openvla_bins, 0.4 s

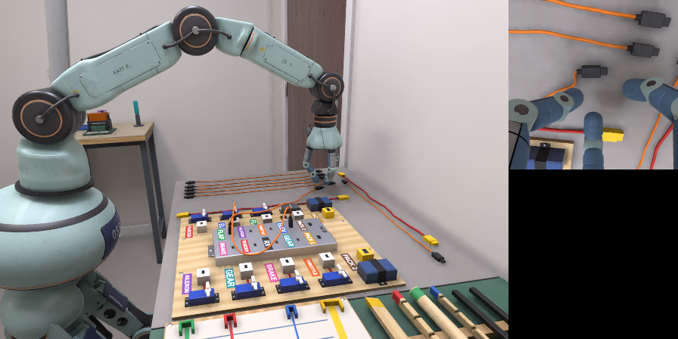R 195 24 942, 4 95 32, 98 3 -22, 31, tips 0 -19 148, 33 19 147, -12 7 147. Base. Camera 367, -4 -95 -31

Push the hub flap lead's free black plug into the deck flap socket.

123 129 128 126 128 130 48 128 128 128 128 128 128 128 128 128 128 128 128
